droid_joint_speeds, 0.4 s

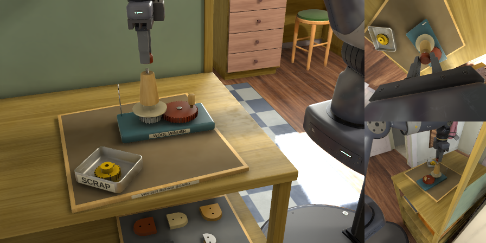R joints 13 41 49 0 90 -168, 599 -123 197, 0 0 -100, -42 -91 0, 27. Torso joints 458. Base. Camera 846 663 499, -34 -80 -50, -92 40 -2

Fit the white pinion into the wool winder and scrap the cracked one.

[0.00, 0.01, 0.01, 0.00, -0.02, 0.00, 1.00, 0.000, 0.000, 0.000, 0.000]
